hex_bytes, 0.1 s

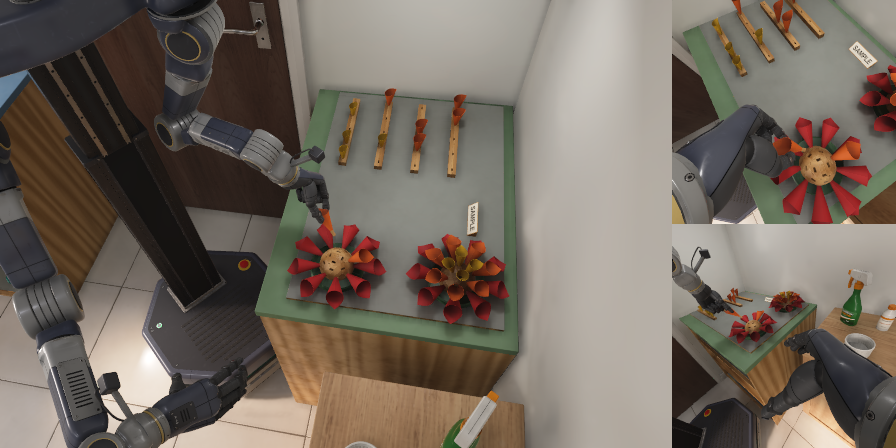R -275 892 289, -4 72 70, 98 -10 16, 96, tips 15 -12 123, 21 106 124, 4 106 125, -13 107 122, -28 104 102. L -73 939 668, 28 82 -50, -33 -41 -85, 7, tips 15 -31 124, 15 -62 125, 7 -45 63, -10 -43 56, -22 -42 50. Base. Camera 1066, -4 83 56, 100 5 0

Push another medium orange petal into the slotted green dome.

8008008008008008000008008008008008008008008008008008008008008008007B983B82082384771CFFF800800800800800800800800800800800800800800800800800800
